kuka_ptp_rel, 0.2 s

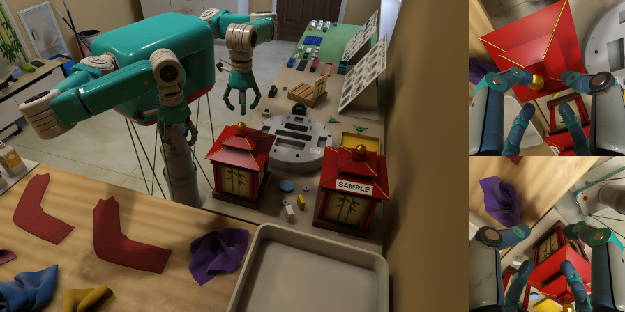R joints 83 71 -55 110 105 -104 -48, 417 -283 342, 0 0 -100, -31 95 0, 52, tips 0 -33 123, 33 0 123, 0 33 123, -33 0 123. L joints 104 15 -63 65 -83 102 -154, 455 -50 347, 0 0 -100, -68 74 -1, 46, tips 0 30 123, 30 0 123, 0 -30 123, -30 0 123. Torso joints 448. Base. Camera 967 -698 872, -48 57 -66, 78 63 -2

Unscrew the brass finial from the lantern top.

R: PTP_REL {A1 0.02, A2 -0.14, A3 -0.06, A4 -0.20, A5 -0.07, A6 -0.02, A7 -0.07}
R: GRIP(52.9)
L: PTP_REL {A1 -0.06, A2 -0.80, A3 -0.25, A4 -1.34, A5 -0.30, A6 -0.30, A7 -1.66}
L: GRIP(46.5)
SET_base({forward -1.0, left -0.1, turn_left 0.05})
